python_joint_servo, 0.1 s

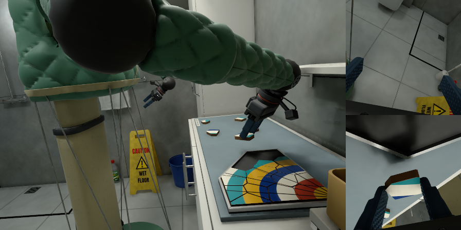R joints 59 51 -81 105 -83 81 -92, 620 -196 85, -41 28 -87, -60 -80 3, 47. L joints 7 97 -72 141 91 -77 63, 64 433 122, -82 -14 -55, -29 94 20, 110. Torso joints 860. Camera 515 -878 305, -20 96 -20, 98 18 -11
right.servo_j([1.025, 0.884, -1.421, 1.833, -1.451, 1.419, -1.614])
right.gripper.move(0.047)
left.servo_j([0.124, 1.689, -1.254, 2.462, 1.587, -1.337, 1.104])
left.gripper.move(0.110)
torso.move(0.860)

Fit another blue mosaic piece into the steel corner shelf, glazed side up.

right.servo_j([1.007, 0.955, -1.407, 1.800, -1.405, 1.464, -1.790])
right.gripper.move(0.037)
left.servo_j([0.124, 1.689, -1.254, 2.461, 1.588, -1.338, 1.103])
